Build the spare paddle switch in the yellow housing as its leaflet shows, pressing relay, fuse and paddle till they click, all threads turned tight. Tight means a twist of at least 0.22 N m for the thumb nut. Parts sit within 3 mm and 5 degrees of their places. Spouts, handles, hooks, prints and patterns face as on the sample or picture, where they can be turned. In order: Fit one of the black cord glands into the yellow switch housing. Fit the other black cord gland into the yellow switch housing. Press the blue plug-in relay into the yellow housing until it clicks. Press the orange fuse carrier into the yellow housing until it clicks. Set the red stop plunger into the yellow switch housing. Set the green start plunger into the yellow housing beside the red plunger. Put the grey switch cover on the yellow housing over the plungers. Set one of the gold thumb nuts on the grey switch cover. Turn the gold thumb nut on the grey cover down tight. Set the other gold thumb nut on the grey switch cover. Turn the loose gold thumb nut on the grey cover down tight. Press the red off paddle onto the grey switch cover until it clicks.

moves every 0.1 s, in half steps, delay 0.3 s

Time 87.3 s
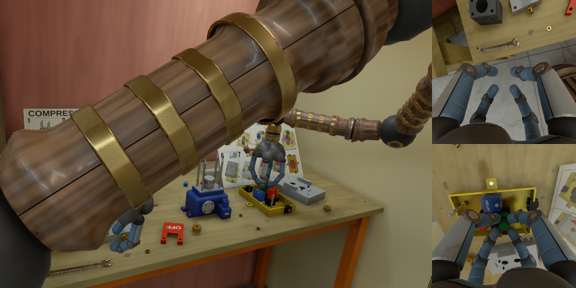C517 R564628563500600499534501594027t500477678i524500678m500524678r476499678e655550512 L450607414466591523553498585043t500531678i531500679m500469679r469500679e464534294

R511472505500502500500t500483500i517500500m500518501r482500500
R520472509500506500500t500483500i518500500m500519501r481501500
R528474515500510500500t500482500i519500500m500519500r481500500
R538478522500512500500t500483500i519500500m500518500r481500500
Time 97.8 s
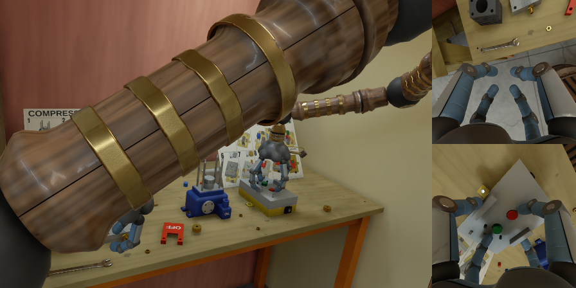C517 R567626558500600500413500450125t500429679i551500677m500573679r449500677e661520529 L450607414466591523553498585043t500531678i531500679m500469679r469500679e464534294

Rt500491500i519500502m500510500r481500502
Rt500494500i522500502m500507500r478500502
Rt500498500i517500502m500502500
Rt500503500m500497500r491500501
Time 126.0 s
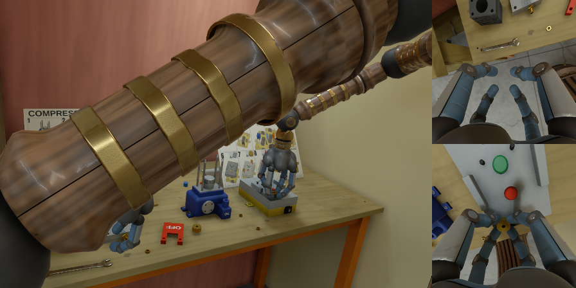C517 R569626535500600500573500431023t500477677i521500678m501520677r478500678e655497538 L450607414466591523553498585043t500531678i531500679m500469679r469500679e464534294

R503498500500600500500
R503498500500600500500
R503498500501598498500e514542483
R503498500501600498500
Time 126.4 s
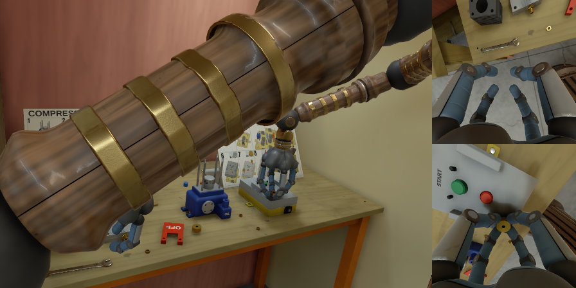C517 R569626535500600499496499400023t500478677i521500678m500520677r478500678e662508533 L450607413466591523553498585043t500531678i531500679m500469679r469500679e464534294

R503498500500602500500
R503498500500604500500e514550476
R504498501501604498500
R506498499501604498500i484501491m499484491r517498490
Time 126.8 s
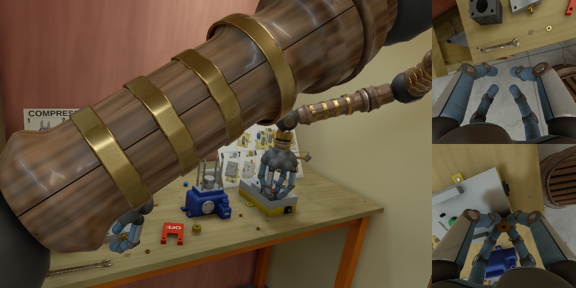C517 R568627535500600499428500431023t500478677i521500678m500521678r478501678e666519528 L450607414467591523553498585043t500531678i531500679m500469679r469500679e464534294

R504498498500604500500
R504498498500604500500e507554466
R504498498500604500500
R504498498501604498500
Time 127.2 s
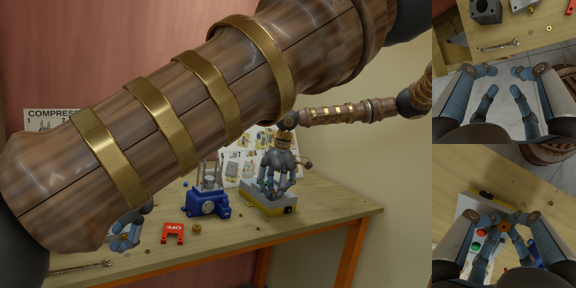C517 R568627535500600499400500503023t500478677i521501678m500521678r478501678e669531522 L450607414466591523553498585043t500531678i531500679m500469679r469500679e464534294

R504498498501606498500e497560459
R504498498501608498500
R504498498500608500500
R504498498500610500500i484502491m498483491e485562448
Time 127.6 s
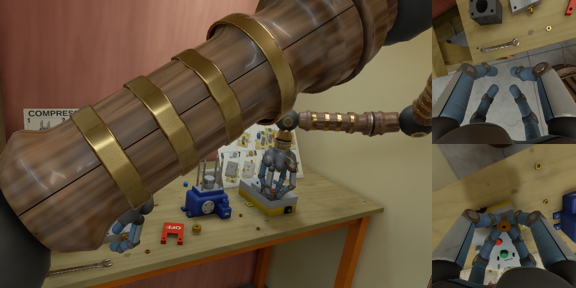C517 R568627536500600499425500566023t500478677i521501678m501521678r479501677e670540515 L450607414466591523553498585043t500531678i531500679m500469679r469500679e464534294

R504498498501610498500r516497491
R504498498501608498500
R504498498501608498500e471558440
R502498497501610498500t500508496i486502493m498486493r513498493
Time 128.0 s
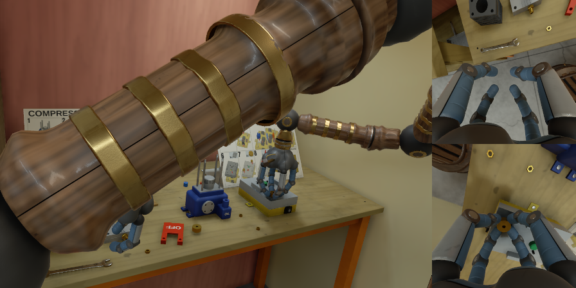C517 R568627536500600499509501600023t500478677i521501678m501521677r479501677e667558501 L450607414466591523553498585043t500531678i531500679m500469679r469500679e464534294

R502498497503610500500t500503498i494501497m499494497r506499497e461552441
R502498497503608500500t500500499i501500500m500501500r500501500
R502498497501590498500t500499500i501500500m500501500r499500500e460538452
R502496497500566500500t500499500i502501500m500502500r499500500
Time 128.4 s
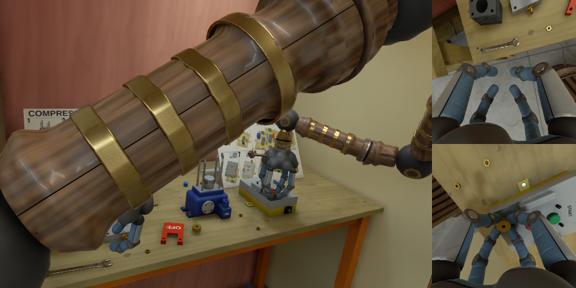C517 R569627536500600499573501568023t500478677i521500678m500520677r479500677e662568490 L450607414466591523553498585043t500531678i531500679m500469679r469500679e464534294

R503496500500538500500t500499500i501501500m500502500r498500500
Rt500497500i503501500m500504500r496500500
R501500498501502498500t500497499i503501499
hold
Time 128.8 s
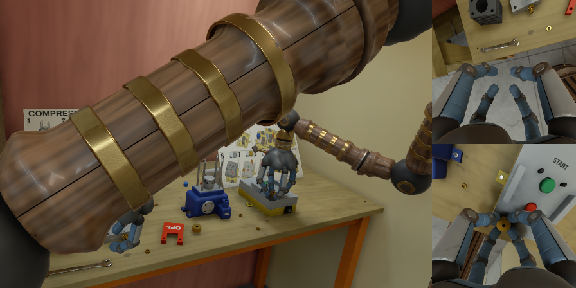C517 R569626535500600500599500512028t500475678i525500679m501523678r477500678e654577478 L450607413466591523553498585043t500531678i531500679m500469679r469500679e464534294

Rt500499500i503500500m500504500r497500500
R503498500502498501500t500499502m499504501r497500501
R503498500502480501500t500499502i502499501r497500501e510490517
R501498498500456500500t500499501
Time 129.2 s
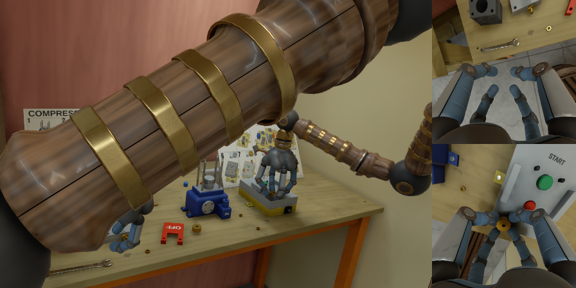C517 R569626535500600500599500511035t500472677i528501678m501526678r473500678e653577478 L450607414466591523553498585043t500531678i531500679m500469679r469500679e464534294

R502498501500428500500t500499500m500501500e528468547
R503498500499406502500i501500500m500501500e539454559
R504498501499394502500r499500500
R503498500499390502500e533442567
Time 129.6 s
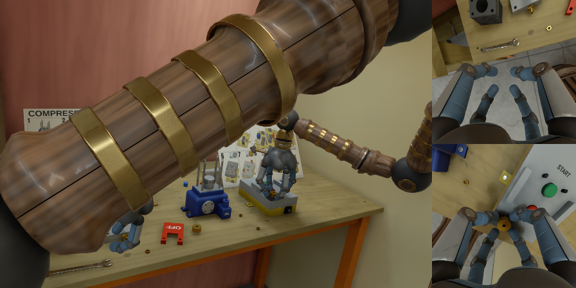C517 R568626535500600501594500534039t500471679i529500679m500529679r471500679e656575481 L450607413466591523553498585043t500531678i531500679m500469679r469500679e464534294

R501498498499390502500
R503498500499392502500e525436566
R501498498498392499500
R502496501498390499500
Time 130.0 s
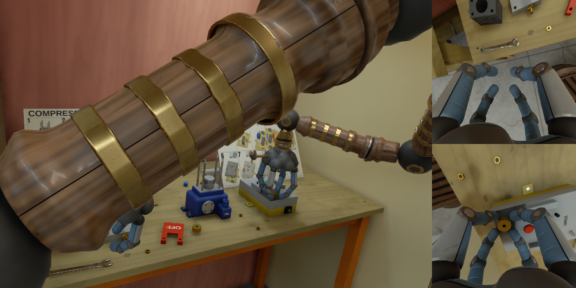C517 R569626535500600501541499591040t500470679i530500679m500530679r470500679e664565494 L450607414466591523553498585043t500531678i531500679m500469679r469500679e464534294

R500496500499390502500e507434556
R503498500499392502500
R501498498497394500500
R501498498497394500500e494438547
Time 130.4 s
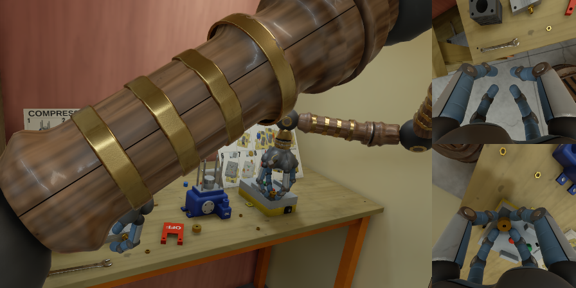C517 R569626536500600500451500587040t500470679i530500679m500530679r470500679e670547510 L450607414466591523553498585043t500531678i531500679m500469679r469500679e464534294

R501496498500396500500
R501496498500396500500
R501498498499396502500e486442537
R503498500499396502500
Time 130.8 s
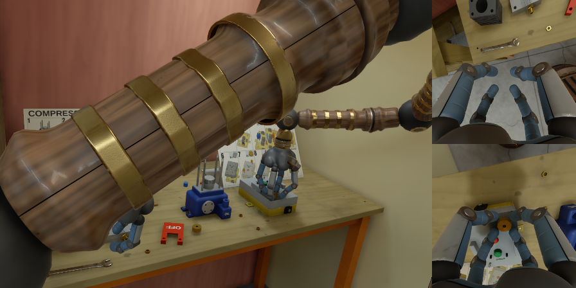C517 R569626536500600499406500534040t500470679i530500679m500530679r470500679e670537518 L450607414466591523553498585043t500531678i531500679m500469679r469500679e464534294

R503498500500396500500
R501498498500396500500
R501496498500398500500e475446529
R501496498500400500500
